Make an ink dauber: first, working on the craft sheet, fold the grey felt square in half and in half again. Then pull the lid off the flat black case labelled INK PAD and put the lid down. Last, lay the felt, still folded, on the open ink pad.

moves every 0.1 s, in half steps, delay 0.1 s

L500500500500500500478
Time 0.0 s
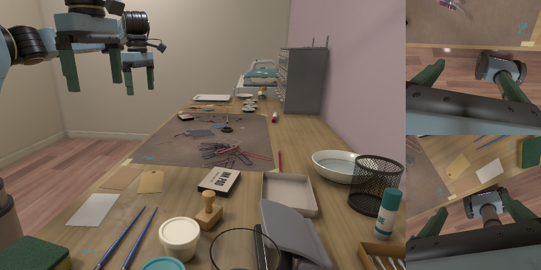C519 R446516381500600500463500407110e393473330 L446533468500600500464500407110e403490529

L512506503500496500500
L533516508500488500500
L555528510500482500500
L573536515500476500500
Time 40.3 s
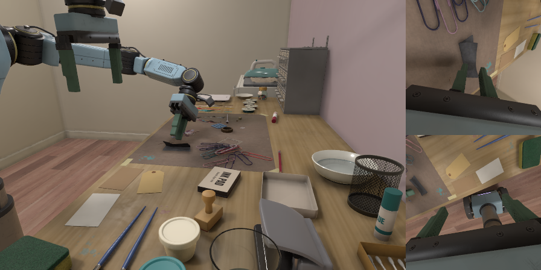C519 R446516381500600500463500407110e393473330 L476566444474576440456436437024e423510509

L498496496516550473500
L500496496516550473500
L502496496516550475500
L504494496516548475500
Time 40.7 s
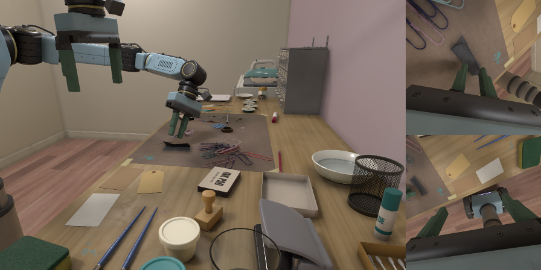C519 R446516381500600500463500407110e393473330 L476565443472588461423455455024e428507504

L502496496516548473500
L504494496516548473500
L506494496516548475500
L506494496516550475500e509480489
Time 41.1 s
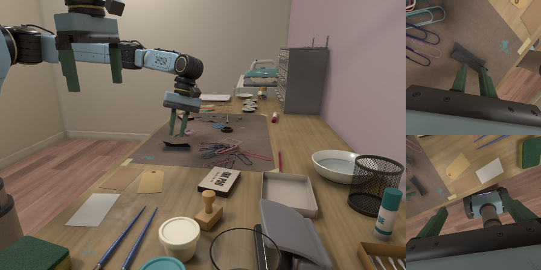C519 R446516381500600500463500407110e393473330 L477564442481596481404477483024e430505501

L506494496516548475500
L506492496514544475500
L504494496511536481500
L504496498507524487500
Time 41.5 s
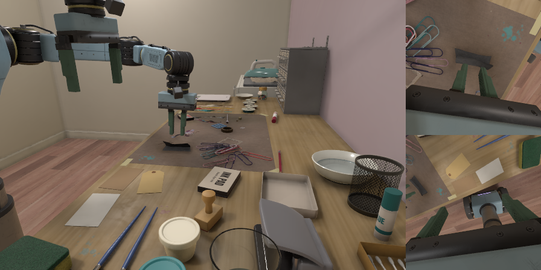C519 R446516381500600500463500407110e393473330 L478563441496600497401496517024e431501499

L502498498506512494500
L500500500502504498500
hold
L500500500
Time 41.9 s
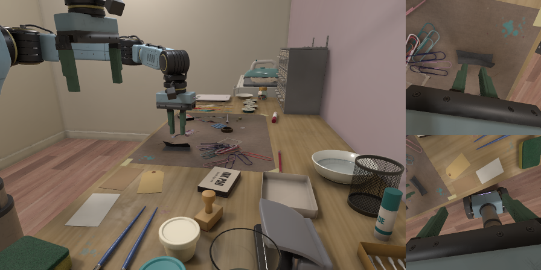C519 R446516381500600500463500407110e393473330 L478562441500600500403500525024e432501499

hold
L500500500500500500540
L500500500500500500540
L500500500500500500540
L500500500500500500530
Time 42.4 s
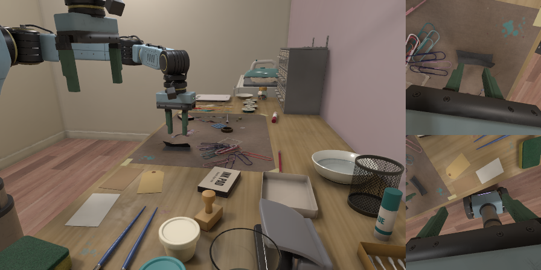C519 R446516381500600500463500407110e393473330 L478562441500600500403500525045e432501499

hold
hold
hold
hold
L501512514500496500500
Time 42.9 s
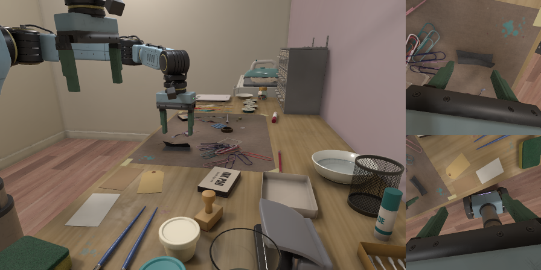C519 R446516381500600500463500407110e393473330 L478562441500600500403500525075e432501499

L500524528500490500500
L500530534500488500497
L500526528500490500500
L499518510500494500500
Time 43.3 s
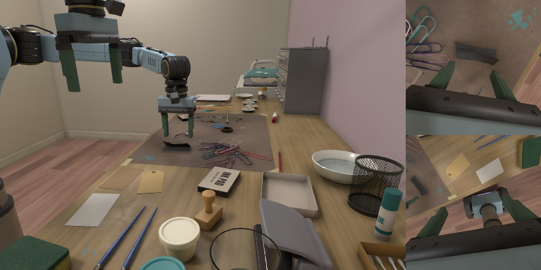C519 R446516381500600500463500407110e393473330 L479567446500600500402500518072e430502502

L497508490
L496506478
L496510476500498500500
L497514480
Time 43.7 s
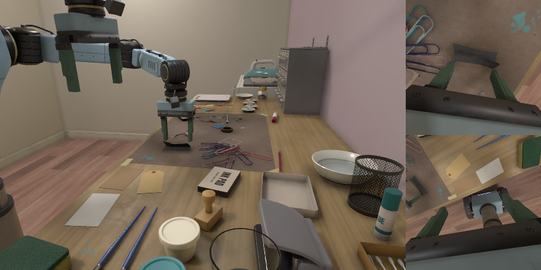C519 R446516381500600500463500407110e393473330 L478570444500600500401500517072e430503502

L497516484
L499512490
hold
hold
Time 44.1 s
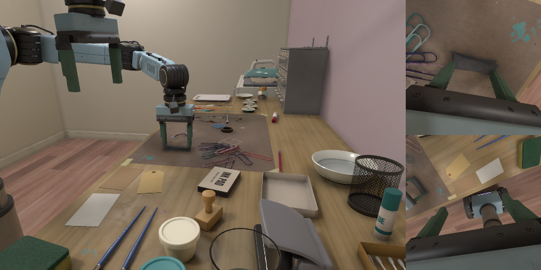C519 R446516381500600500463500407110e393473330 L477572441500600500401500516072e431505499

hold
L500502500
L500506500
L500508500
L500510500
L500510500
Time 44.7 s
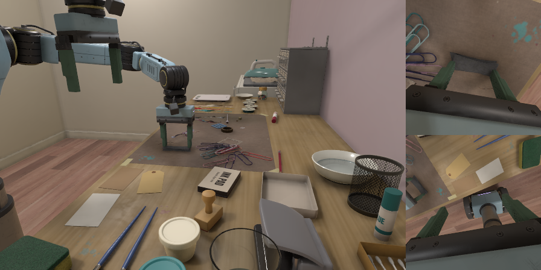C519 R446516381500600500463500407110e393473330 L477573441500600500401500516072e431505499

L500510500
hold
L500500500
hold
